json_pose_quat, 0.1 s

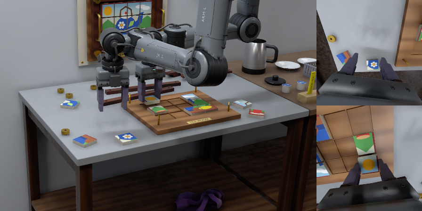R 310 4 52, 0 0 -100, 64 77 0, 52. L 346 230 93, 0 0 -100, -80 -61 1, 64. Base. Camera -310 1622 707, 32 -87 -37, -93 -35 3
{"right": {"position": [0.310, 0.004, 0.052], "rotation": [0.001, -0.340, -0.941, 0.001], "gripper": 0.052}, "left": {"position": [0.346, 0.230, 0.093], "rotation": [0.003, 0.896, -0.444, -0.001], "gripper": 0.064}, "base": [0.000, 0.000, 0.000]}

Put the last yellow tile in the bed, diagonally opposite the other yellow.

{"right": {"position": [0.309, 0.004, 0.048], "rotation": [0.001, -0.339, -0.941, -0.002], "gripper": 0.042}, "left": {"position": [0.370, 0.281, 0.088], "rotation": [-0.002, 0.884, -0.467, -0.002]}}
